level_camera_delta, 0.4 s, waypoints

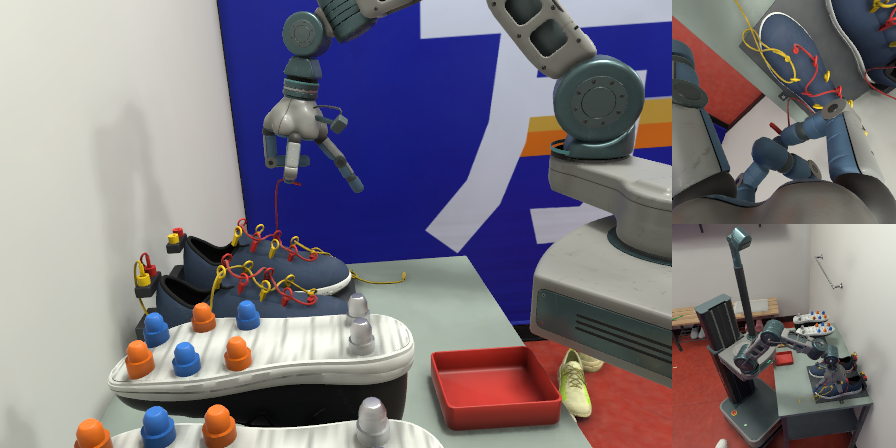R -104 253 903, -22 97 -2, -97 -22 -7, 83, tips 0 -126 136, 8 0 132, 0 -23 98, -7 0 130. Base. Camera 433, -2 34 94, 100 7 0

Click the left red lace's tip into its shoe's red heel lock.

R394474493497489538501i494500496m500500501r506500494 B500500500
